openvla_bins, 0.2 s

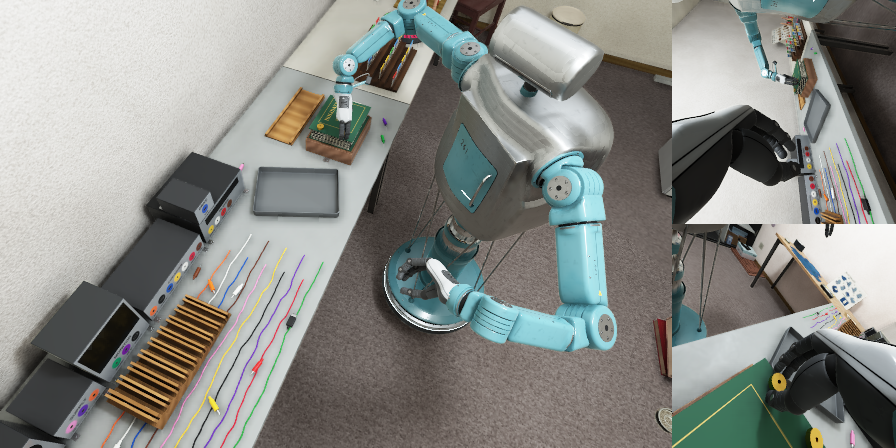R 28 -327 1399, -5 55 83, -6 83 -55, 28, tips 15 25 124, 24 68 125, 7 68 125. L 157 135 894, -71 28 64, 4 93 -36, 15, tips 15 -32 125, 24 -62 125, 6 -62 126. Base. Camera 1110, 5 -55 -83

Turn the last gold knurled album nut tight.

127 129 128 131 86 62 74 128 128 128 128 128 128 128 128 128 128 128 128 128 128 128 41 128 128 128 128 128 128 128 128 128 128 128 128
